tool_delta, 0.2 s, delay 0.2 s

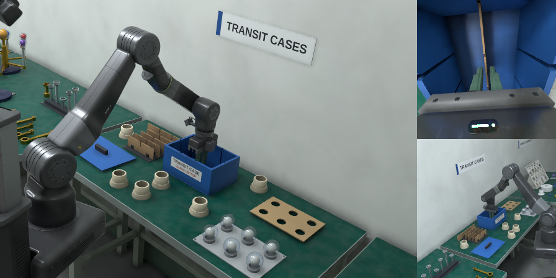R 67 882 1574, 0 100 0, 66 0 75, 14. Base. Camera 1729, 5 44 90, 99 -11 0

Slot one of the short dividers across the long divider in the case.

R500500451 B500500500
